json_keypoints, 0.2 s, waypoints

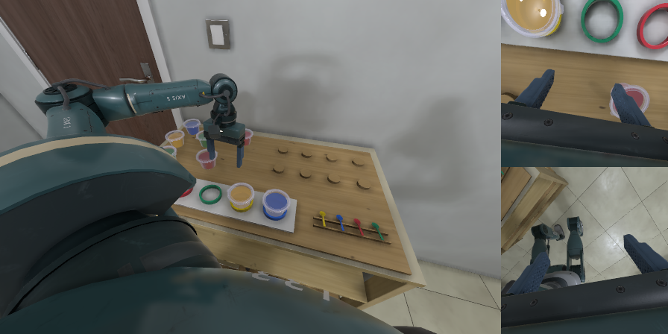R 281 -265 337, 0 0 -100, 0 -100 0, 110. L 334 416 98, -12 -4 -99, -39 92 0, 85. Base. Head 45 43. Camera 88 59 463, 52 52 -68, 71 -71 0
{"right": {"points": [281.3, -265.5, 457.1, 281.4, -200.4, 337.2, 281.4, -330.4, 337.1]}, "left": {"points": [347.9, 421.7, 217.0, 313.4, 465.0, 98.2, 354.5, 367.8, 97.7]}, "base": [0.0, 0.0, 0.000], "head": [0.786, 0.752]}

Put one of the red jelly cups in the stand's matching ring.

{"right": {"points": [281.4, -265.1, 457.1, 281.5, -200.1, 337.1, 281.5, -330.1, 337.1]}, "left": {"points": [348.6, 480.2, 216.1, 310.1, 522.4, 98.1, 351.3, 425.3, 97.1]}, "base": [-0.1, 0.1, 0.000]}
